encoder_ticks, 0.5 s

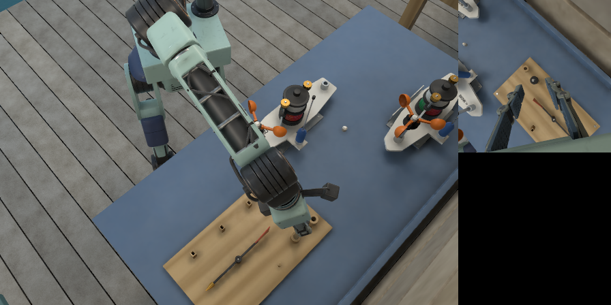R joints 13 50 35 58 -7 73 -73, 666 134 217, 3 35 -94, 100 -9 0, 50. Torso joints 379. Base. Camera 867 -96 1004, -45 15 -88, 31 95 0
2200,2613,2451,2710,1969,2874,1219,50,379,0,0,2048

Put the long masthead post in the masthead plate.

2192,2629,2446,2732,1964,2835,1221,33,379,0,0,2048
